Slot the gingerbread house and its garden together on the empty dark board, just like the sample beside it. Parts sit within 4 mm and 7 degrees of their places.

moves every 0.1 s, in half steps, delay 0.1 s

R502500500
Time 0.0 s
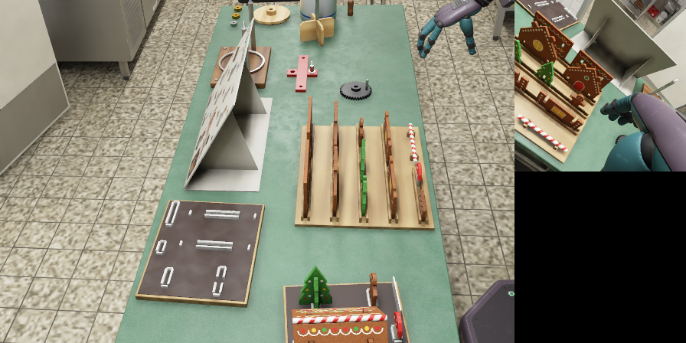C540 R605698589500600500400500502096t515488623i521606624m504606625r487607622l472604602e677599533

hold
Ri501500500r500489501l500498501
Ri502500500m501500500r500458494l502476507
Ri502500500m502500500r502437467l506446496
Rm502500500r503450448l507439468
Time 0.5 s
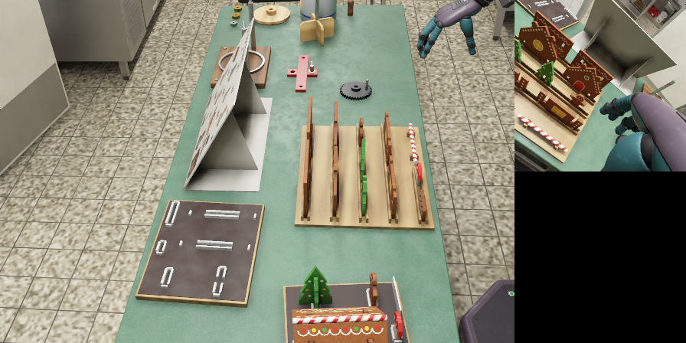C540 R605698589500600500400500502096t515488623i523605624m504606625r487576620l473589608e677599533

Rl505462455
Rl501489465
Rl500500486
Rt500501500i500499500m500499500r500500495l500501494
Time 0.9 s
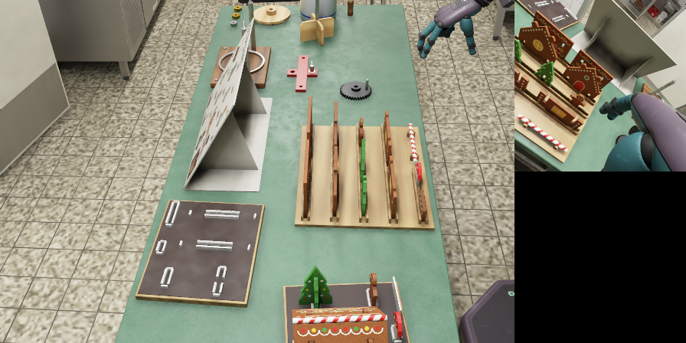C540 R605698589500600500400500502096t515488623i523606624m506606625r490540571l478538564e677599533

R495504488t500512501i500485501m500488500
R488514469502502500500
R476530439502504498500t500514501i501487500m500488500
R468544412504506498500t500512500i501489500m500488500
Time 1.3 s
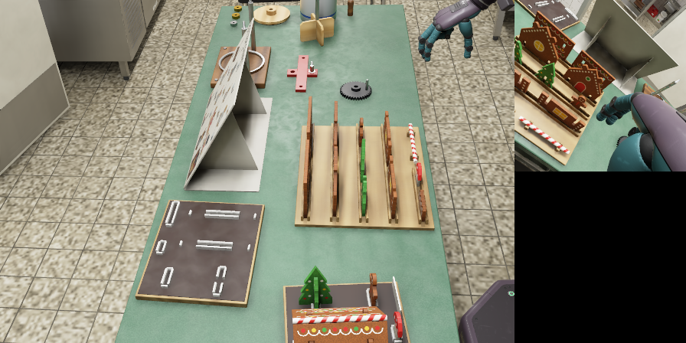C540 R603699586500600500400500503080t515499624i523591625m506595625r490540566l478539560e677599533

R459552395504506498500t500513500i500488500m500488500
R456556387504508498500t500513500i500488500m500488500
R456556385504508498500t500512500i500488500m500488500
R456558383504508498500t500510500i500488500m500488500
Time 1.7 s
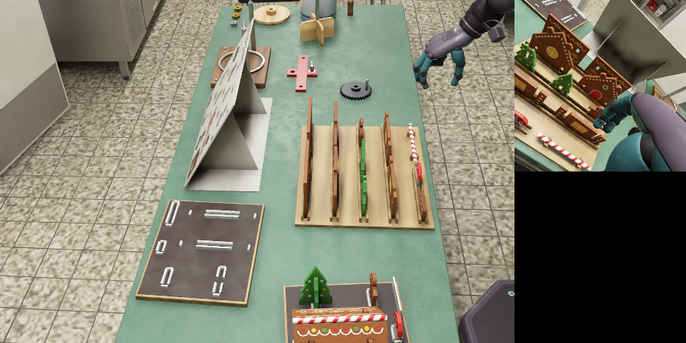C540 R596708569502600503400502507050t515514624i524577625m506581625r490540566l478539560e678599531

R458558383504506500500t500509500i500495500m500488500
R458560385504506500500t500508500i500496500m500495500
R462560384504504502500t500503500i500498500m500496500
R464562384502504506500t500500499i500499500
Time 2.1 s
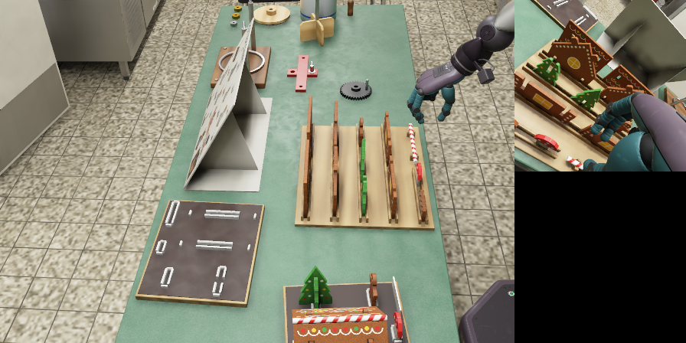C540 R588719549504600505401503512028t515525625i524568625m506569626r490540566l478539560e671600530

R474566385501502512500t500506498i499496499m500495498r500501499l500500499
R484574389499502518500t500501500i500499500m500499500e415526490
R500580404498498524500t500506499i500497499m500498499e400536509
R512586417494494532500t501510498i500495499m500496499r500500497l501500497e381552518
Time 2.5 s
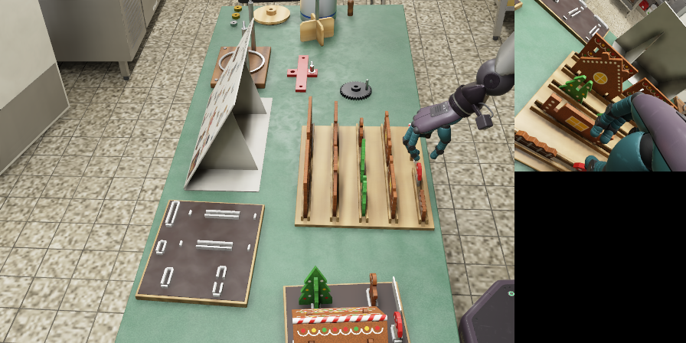C540 R583731529497600506401496513023t515528624i523566625m506566625r490541566l478539559e657603526

R516580441492492531500t500499501i500501501m500501501r500500501l501500500e377562524
R512570463492494523500i500503501m500503501e389566518
R503548482493496513500e422550509
R502526494496498506500l500500501e458530505
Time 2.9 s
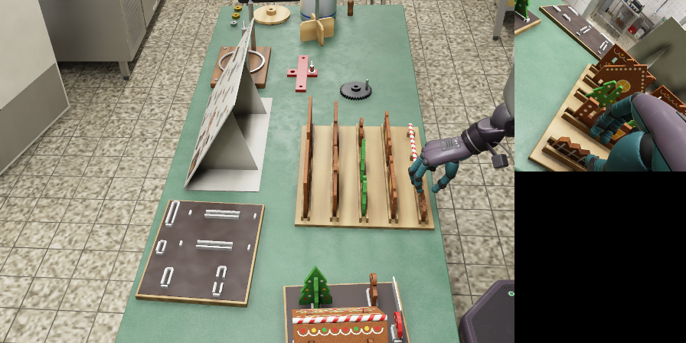C540 R584745519481598503402481510022t515529624i524566626m506566625r490540566l479539559e637612528

hold
Rt500499500
hold
hold
hold
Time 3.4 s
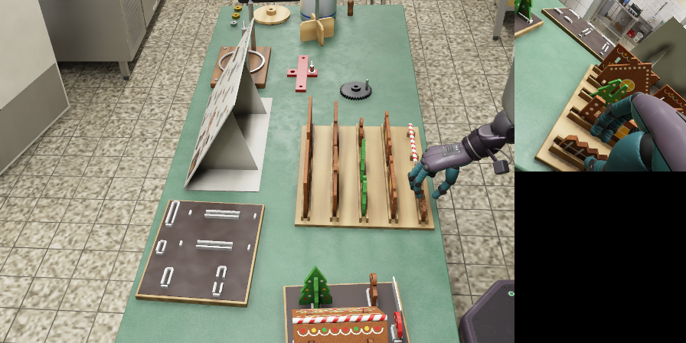C540 R584747518479598502403479509025t515527625i524567625m506567625r490541566l479539560e632616529

hold
R502498506
hold
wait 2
Rt500502500i500498500m500499500
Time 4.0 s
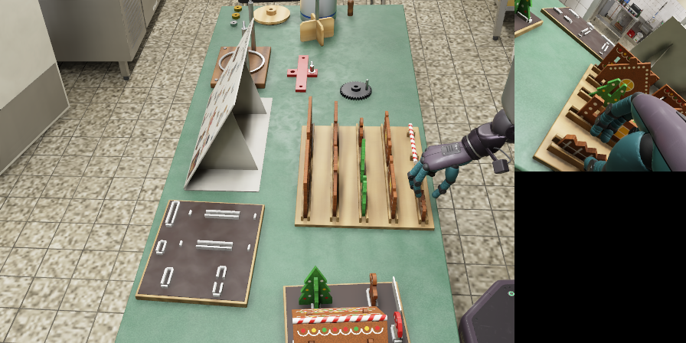C540 R584747519479598502403479509025t515527625i524567625m506567625r490541566l479539560e632616529

R498508502500502500500t500506500i500495500m500495500
R496516502i500495500
R494526500t500505500i500494500m500495500
R494530500t500505500i500494500m500495500
R496528500t500505500i500494500m500495500
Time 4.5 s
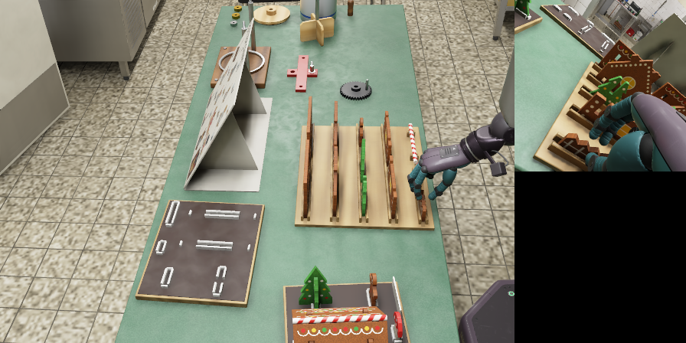C540 R583750519480598502403480510014t515533625i524561626m506562625r490541566l479539560e629618529

R498520502t500505500i500494500m500495500
R500510502t500505500i500494500m500495500
Rt500500499i500499500m500495500
Rt500505498i499496498m500498499r500500499
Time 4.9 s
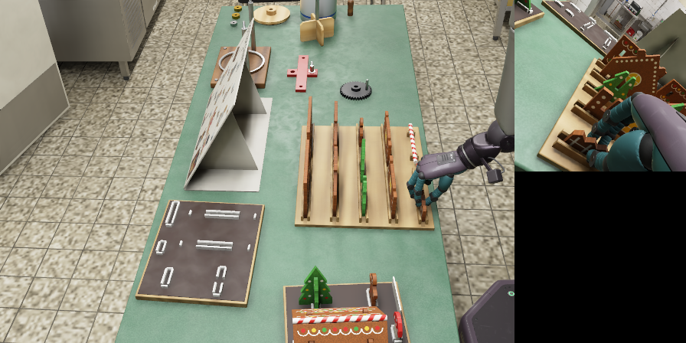C540 R582754519480598502403480510005t515536625i524556627m506557626r490541566l479539560e625622529

Rt501510496i498494497m500497497r500500497l500501498
Rt501515495i498493497m500496497l501500497
Rt501514496r500500497l501500497
Rr500500497l501500497
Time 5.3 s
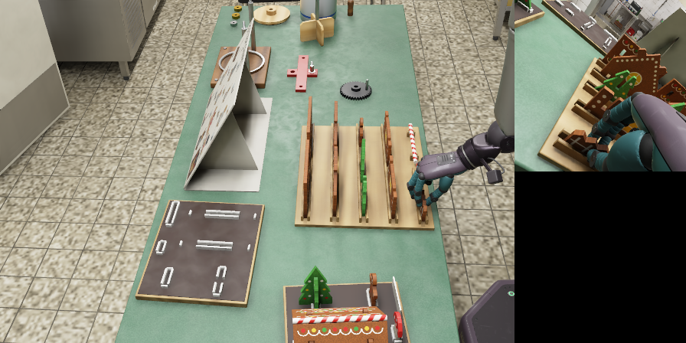C540 R582754519480598502403480510004t515537624i524555626m506556625r490541564l479539558e624622529

Rt502512497r500500497
R500490502t502512496r500500497l500500498
R500480502r500500497l500500498
R502462500
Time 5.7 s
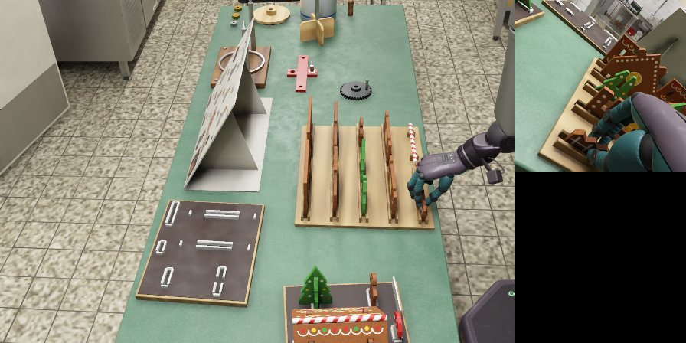C540 R582754519480598502403480510004t515537625i524556626m506556625r491540561l479539555e625622529

R502442500r500501497l500501498
R502410500
R502384502
R502368502r499501499l500501499
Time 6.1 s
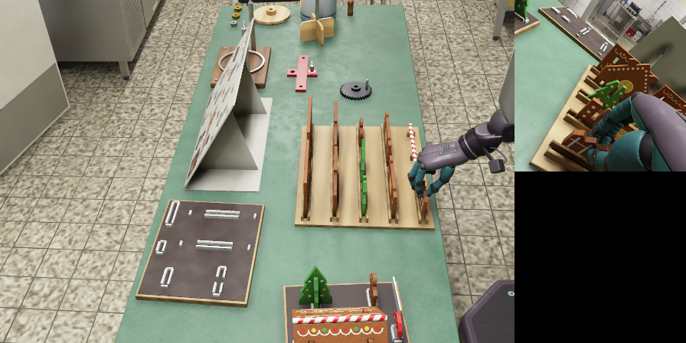C540 R582745519480598502403479510004t515537624i524556626m506556625r491541557l479540552e635614529

R502368502502500500500
R502388502
R502414500500500500500r500501499l500501499
R502450500
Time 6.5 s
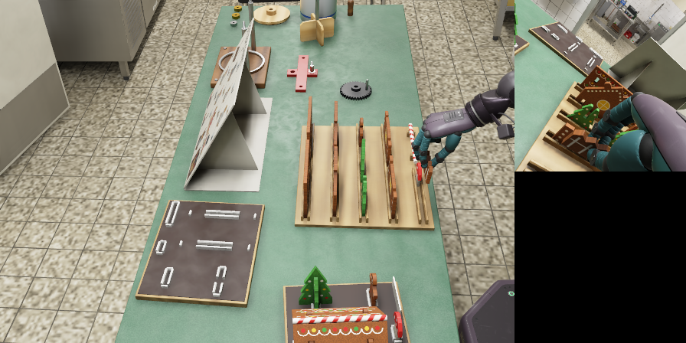C540 R582723519479598503403479510004t515537624i524556626m506556625r490542557l478541551e662601526

hold
hold
hold
hold
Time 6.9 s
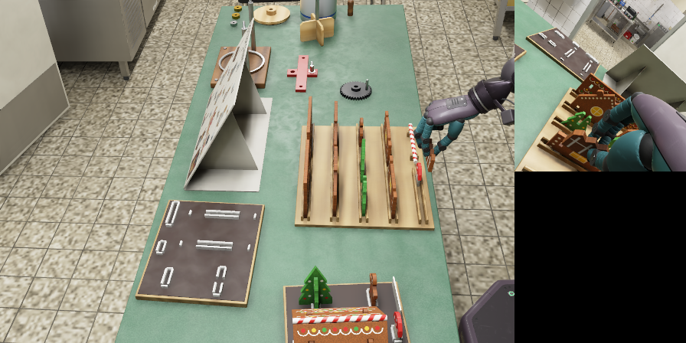C540 R582716519480598503403479510004t515537624i524556626m506556625r490543556l478542551e670600526

hold
B504505499
B512514497
B521524495
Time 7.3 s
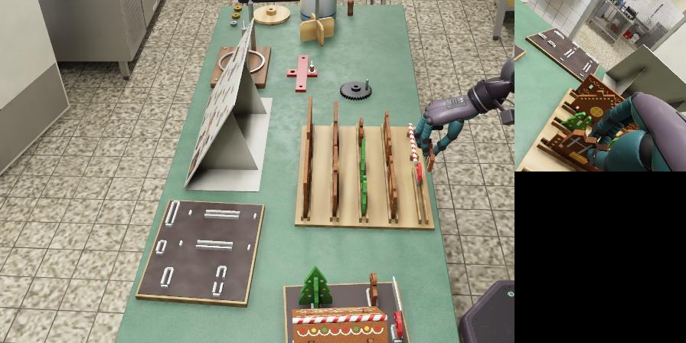C540 R582716518479598502403479510004t515537624i524556626m506556625r490543556l478542551e670600525

B528533493
B534540492
B539545491
B542548491
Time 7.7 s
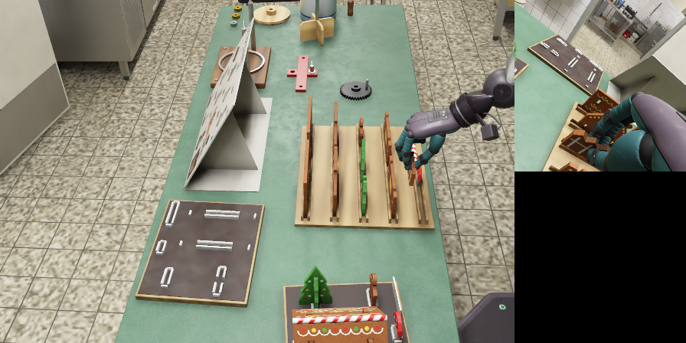C540 R568716506479598503403479512004t515537624i524556626m506556625r490543556l478542551e658600513

B542549490
B541547490
B538544491
B534539492
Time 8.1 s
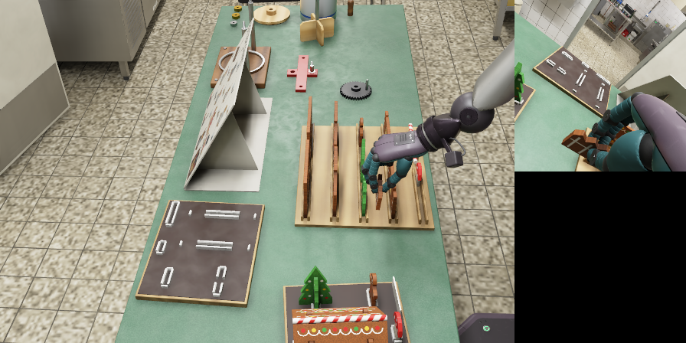C540 R549717489480598504403479515004t515537624i524556626m506556625r490543556l478542551e639600494

B528532493
B520524495
B512514497
hold
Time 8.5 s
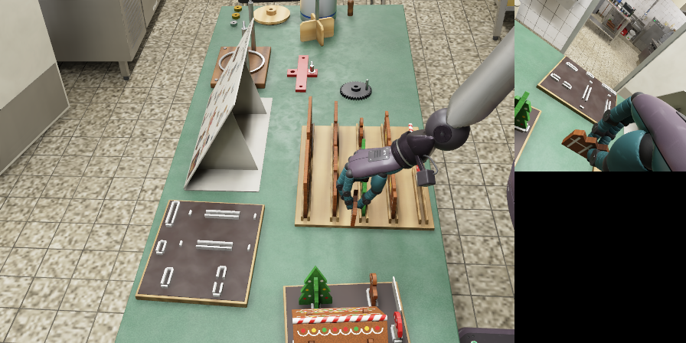C540 R536717480480598504404480517004t515537624i524556626m506556625r490543556l478542551e626600482

hold
hold
hold
hold
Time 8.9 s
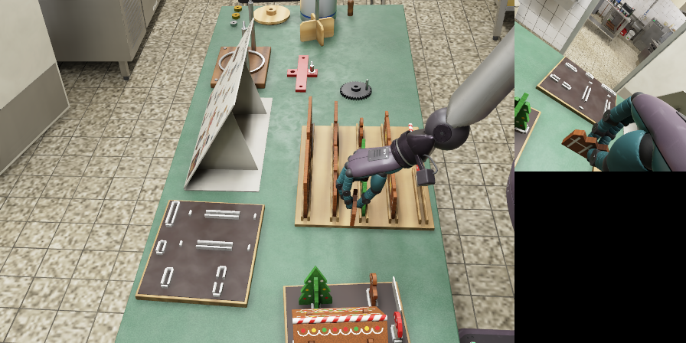C540 R537716480480598504404479517004t515537624i524556626m506556625r490543556l478542551e625600481

hold
hold
R483508509
R459518517
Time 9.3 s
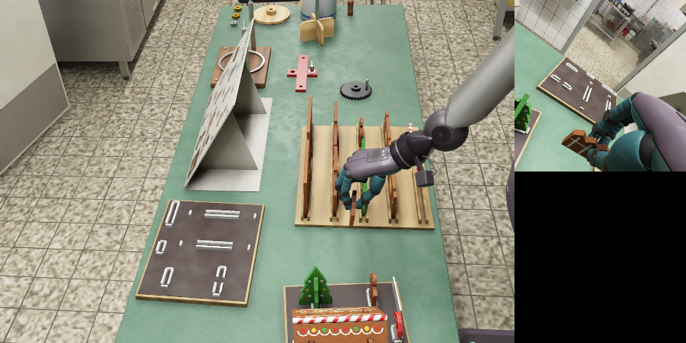C540 R536717480480598504404479517004t515537624i524556626m506556625r490543556l478542551e625600481

R428534529
R406544538500498498500
R393550543
R389552546i499494498m499494497
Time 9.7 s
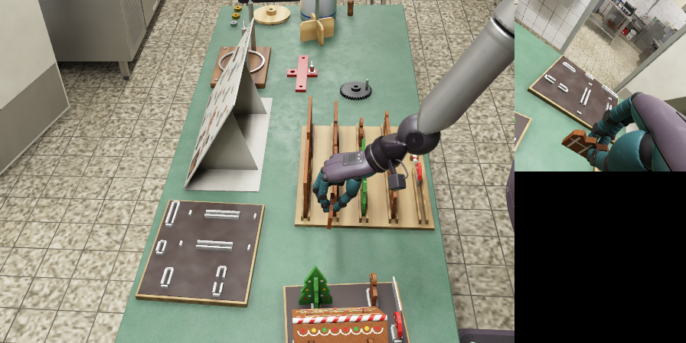C540 R523723485481598504403480517004t515537624i524556626m506556625r490543556l478542551e612603483

R387550546498498500500
R387550546
R387548546
R385544546
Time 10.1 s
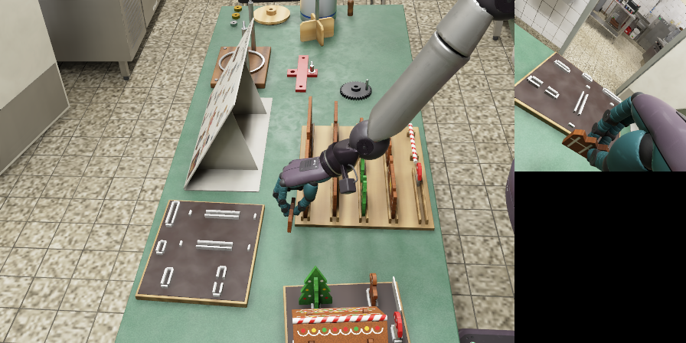C540 R503732493481598503403481516003t515537624i524556626m506556625r490543556l478542551e592612489

R383540548500498500500
R383536550
R381532552
R381528552
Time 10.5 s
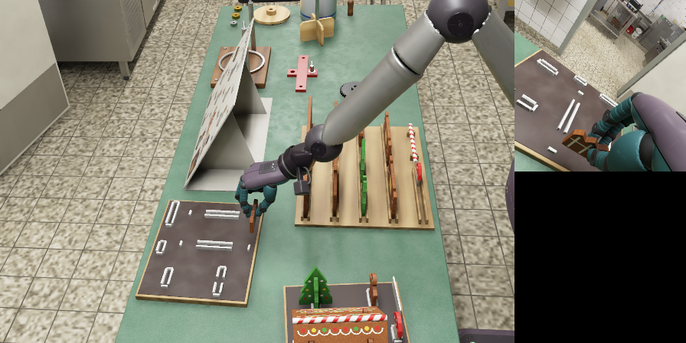C540 R483739501482598503403482515003t515537624i524556626m506556625r490543556l478542551e578625495

R381520552
R379514552
R379508552498498502500
R379504554
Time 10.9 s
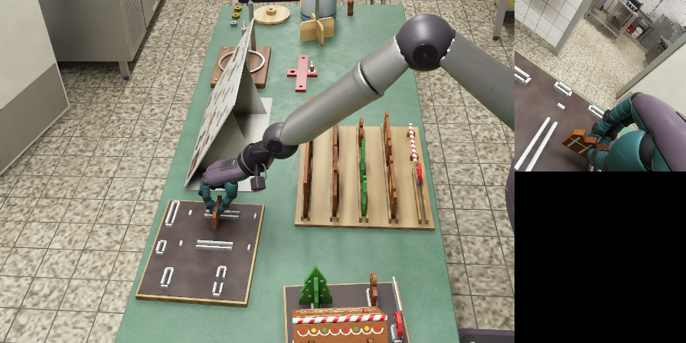C540 R461744511482598503403482515003t515537624i524556626m506556625r490543556l478542551e567639497

R387500554
R395498549
R414506536
R437516524
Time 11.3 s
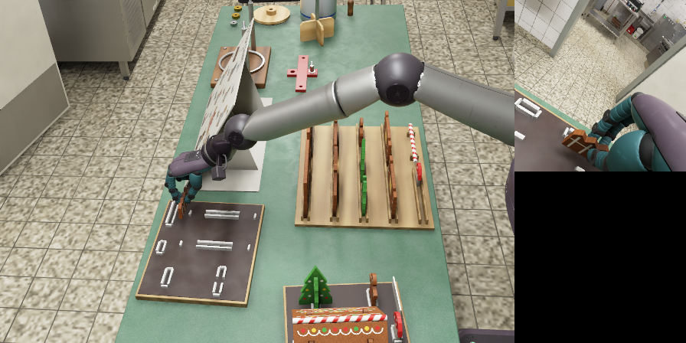C540 R442745520482598502403482514003t515537624i524556626m506556625r490543556l478542551e558659500

R465518512
hold
R498502502
hold
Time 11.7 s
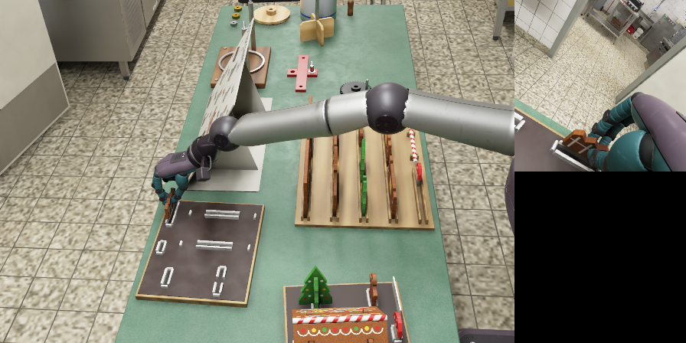C540 R435747523482598502403482514003t515537624i524556626m506556625r490543556l478542551e554675500

hold
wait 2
R504498498
R506498498
hold
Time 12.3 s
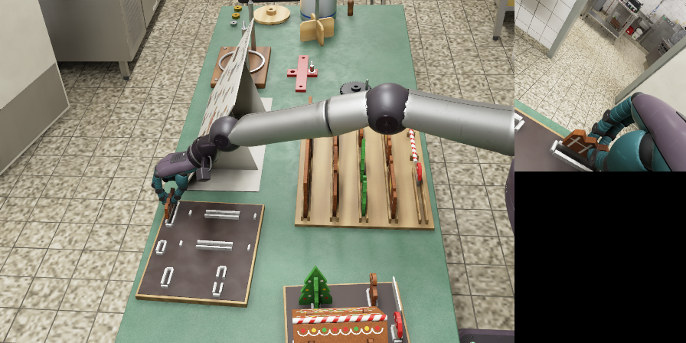C540 R435748523481598502403481514003t515537624i524556626m506556625r490543556l478542551e554676501

hold
hold
R504498500500498498500
R504500500498498496500
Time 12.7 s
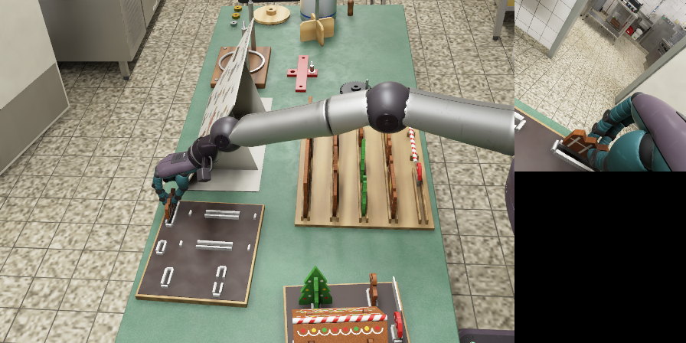C540 R435748522481598502403481514003t515537624i524556626m506556625r490543556l478542551e554675500

R504504502498498494500
R502508502498498496500
R504514502
R504514500t501511496i499493498m500495498
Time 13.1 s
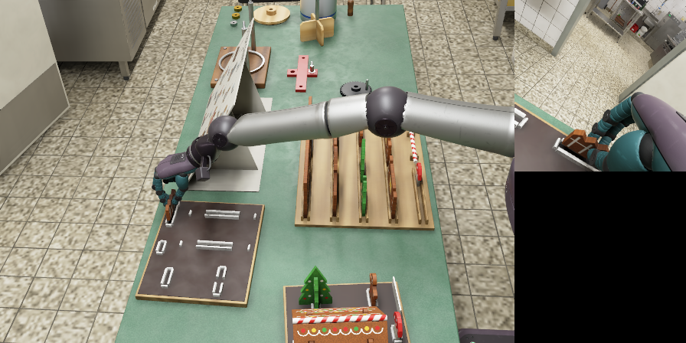C540 R436749522484599500402484513003t515537624i524556626m506556625r490543556l478542551e554678501

R504514500
R504516500
R504516500
hold
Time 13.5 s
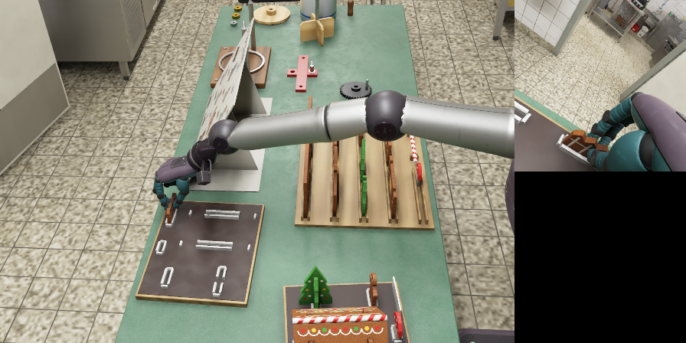C540 R436752522484599500402484513004t515537624i524555626m506556625r490543556l478542551e554680501

hold
hold
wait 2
Rt500506498i499497499m500498499
Rt500499500i500499500m500499500
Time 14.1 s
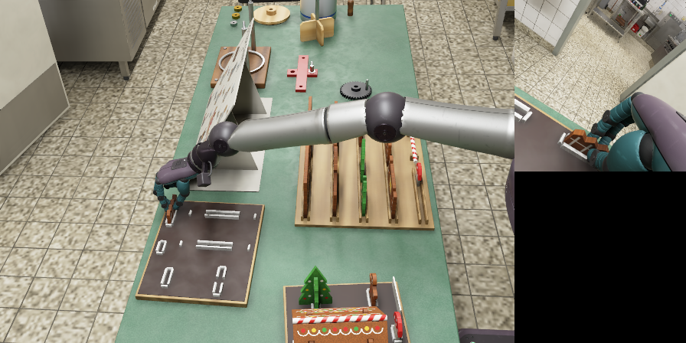C540 R436753522484599500402484513003t515537624i524555626m506556625r490543556l478542551e554681501

Rt500498500i500502500m500502500
Rt500496500i500504500m500504500
Rt500490500i501513499m500511500r500499502l500499501
Rt500492500i499511499r500497503l501497503
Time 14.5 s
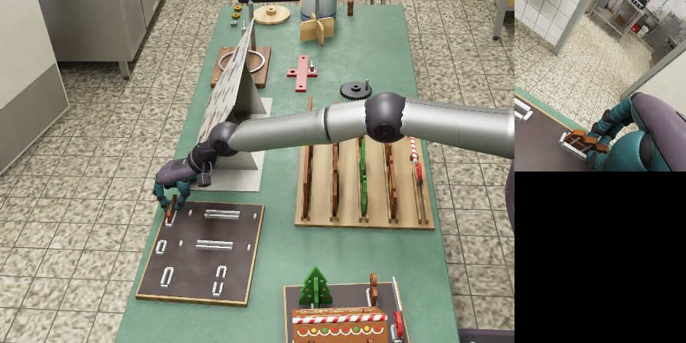C540 R436753522484599500402484513008t515535624i524558626m506558625r490543556l478542551e554681501

Ri499507499m500506500r500498506l500499504
Ri499501500r500499504l500499503
Rr500500503l501499505
Rr500500502
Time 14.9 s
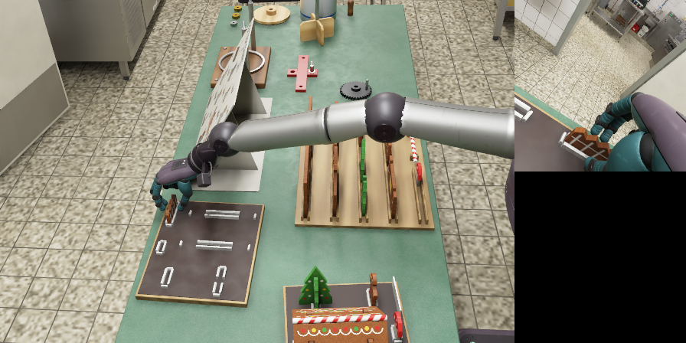C540 R436753522484599500402484513025t515527624i524568625m506567625r490540561l478540555e554681501

R504486500r500500502l501500504
R508464499r500500502l500500502
R522438495r500500502
R541422483r500500502
